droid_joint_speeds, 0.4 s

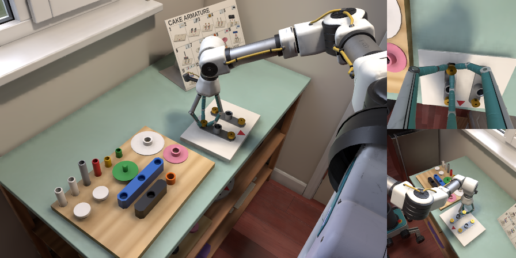R joints 78 68 -103 95 83 -66 139, 520 -481 45, -1 0 -100, -33 -94 0, 21, tips 0 -17 198, 16 8 199, -13 9 199. Torso joints 426. Base. Camera 86 277 830, 39 -62 -69, -81 -58 7

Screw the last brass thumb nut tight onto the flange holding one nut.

[0.00, 0.00, 0.00, 0.00, 0.00, 0.00, 0.00, 0.84, 0.000, -0.068, 0.024, 0.107, 0.028, 0.044, -0.078, 0.074, 0.041, 0.000, 0.000, 0.000, 0.000]
